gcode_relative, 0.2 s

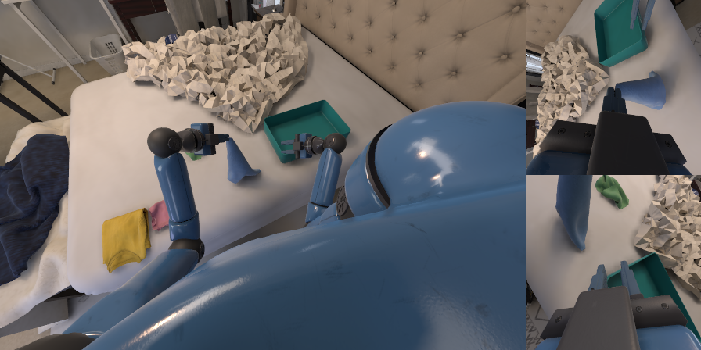R 465 -330 189, 67 42 -62, 74 -34 58, 28. L 521 -94 321, 33 -70 -63, -66 31 -69, 1. Base. Camera 88 -29 809, 42 -22 -88, -45 -89 0

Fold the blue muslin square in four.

T2 G91 G1 X-9.6 Y17.1 Z-15.6 A0.9 B0.5 C1.0 S0.0
